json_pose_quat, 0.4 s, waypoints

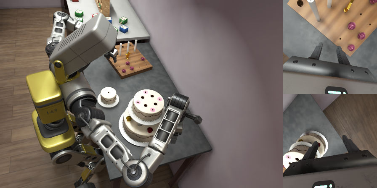R 357 -403 291, 12 -8 -99, -58 -82 -1, 80. L 426 344 105, 30 16 -94, 47 -88 0, 47. Base. Camera -102 -682 1062, 43 51 -74, 85 -51 14
{"right": {"position": [0.357, -0.403, 0.291], "rotation": [0.019, 0.950, -0.303, 0.068], "gripper": 0.080}, "left": {"position": [0.426, 0.344, 0.105], "rotation": [0.043, -0.955, -0.241, -0.169], "gripper": 0.047}, "base": [0.000, 0.000, 0.000]}

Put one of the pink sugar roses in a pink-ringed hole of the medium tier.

{"right": {"position": [0.358, -0.403, 0.291]}, "left": {"position": [0.427, 0.343, 0.105], "rotation": [0.042, -0.955, -0.242, -0.169]}, "base": [0.000, 0.000, -0.010]}
